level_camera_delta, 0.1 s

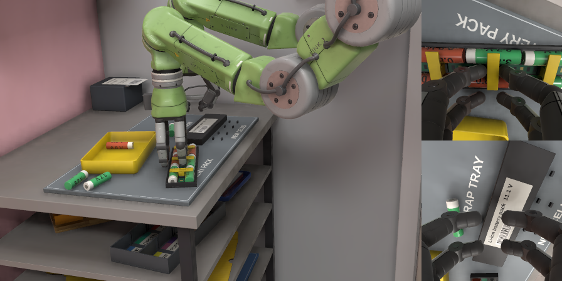R -58 363 1295, 0 100 0, 100 0 1, 19, tips 19 -17 130, 18 18 130, -18 18 131, -18 -17 130. L -95 391 1054, 0 100 0, 0 0 -100, 13, tips 19 15 147, 18 -14 147, -18 -15 146, -18 14 147. Base. Camera 425, -2 32 95, 100 5 0

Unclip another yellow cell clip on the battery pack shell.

R500500500t500500500i500500500m500501500r500500500 L500500500500500500495t500500500i500505500m500504501r500495500 B500500500
